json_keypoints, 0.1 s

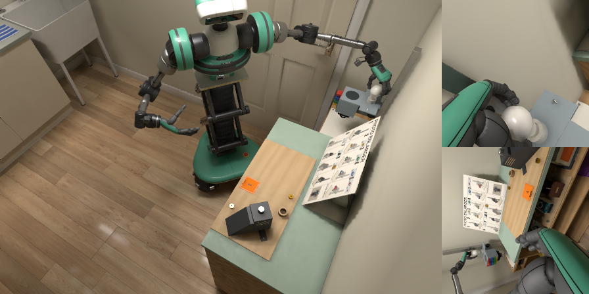R 346 -249 1103, -22 96 16, 71 27 -65, 96, tips 15 -12 123, 21 106 124, 4 106 125, -13 107 122, -28 104 102. L 397 712 1014, 8 9 -99, -95 -29 -11, 61, tips 15 -9 124, 23 -85 125, 6 -85 125, -10 -41 65, -21 -39 59. Base. Camera 1228 -334 2064, -57 14 -81, 29 96 -4
{"right": {"points": [372.4, -364.9, 1084.0, 305.2, -265.0, 1141.0, 387.4, -233.8, 1065.3], "thumb": [14.9, -12.1, 123.0], "index": [21.1, 105.7, 124.2], "middle": [3.9, 106.3, 125.3], "ring": [-12.5, 106.7, 121.6], "little": [-28.1, 104.4, 102.2]}, "left": {"points": [387.1, 701.3, 1133.3, 358.8, 700.1, 1009.9, 435.7, 723.4, 1018.5], "thumb": [15.1, -9.0, 124.3], "index": [23.1, -84.8, 125.5], "middle": [6.4, -84.8, 124.9], "ring": [-10.3, -40.7, 65.4], "little": [-21.1, -38.8, 58.7]}, "base": [0.0, 0.0, 0.000]}

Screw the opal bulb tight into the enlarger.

{"right": {"points": [372.7, -365.0, 1083.9, 305.5, -265.1, 1140.9, 387.7, -233.9, 1065.2], "thumb": [14.9, -12.0, 123.1], "index": [21.1, 105.6, 124.3]}, "left": {"points": [387.6, 701.5, 1133.7, 369.0, 684.4, 1009.6, 428.5, 738.8, 1019.8], "thumb": [15.3, -9.0, 124.3], "index": [24.1, -84.8, 125.5], "middle": [6.1, -84.8, 124.9], "ring": [-10.4, -40.5, 65.8], "little": [-21.3, -38.9, 59.9]}, "base": [0.1, 0.0, 0.000]}
